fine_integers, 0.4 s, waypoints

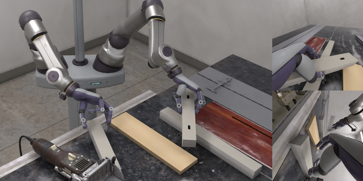R 695 61 945, 81 18 -56, -22 98 1, 80, tips 16 3 137, 27 100 138, 6 99 138, -11 31 88. L 691 431 981, 54 -11 -83, -22 -98 -1, 44, tips 17 -20 137, 25 -80 138, 6 -81 138, -14 -81 134. Camera 1963 19 1934, -83 13 -55, 13 99 4
69501,6088,94523,-2331,21525,1316,7991,1608,313,13685,2692,9958,13827,550,9949,13784,-1090,3074,8788,69070,43145,98112,29432,-3293,8861,4380,1672,-2035,13673,2512,-8036,13772,550,-8093,13772,-1448,-8097,13355

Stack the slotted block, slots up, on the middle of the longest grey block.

69509,6074,94516,-2332,21526,1325,8043,1615,323,13688,2653,9890,13816,550,9943,13787,-1091,3062,8749,72136,45687,97445,30465,2987,10503,2882,1988,-5944,12431,2317,-5888,13247,550,-6962,13443,-1446,-7577,13253
